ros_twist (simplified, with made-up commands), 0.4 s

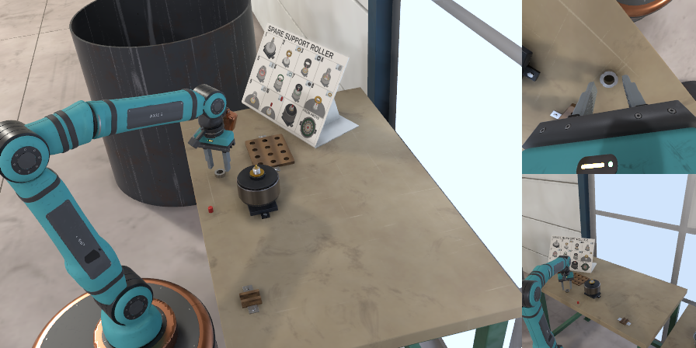R 414 209 35, 0 0 -100, -82 57 0, 47. Base. Camera 344 -1288 1063, 11 80 -59, 98 -20 -10

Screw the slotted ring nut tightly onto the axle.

twist: {linear: {x: -0.001, y: 0.000, z: -0.045}, angular: {x: 0.00, y: 0.00, z: 0.00}}
gripper: {position: 0.047}
cmd_vel: {linear: {x: 0.000, y: 0.000}, angular: {z: 0.000}}
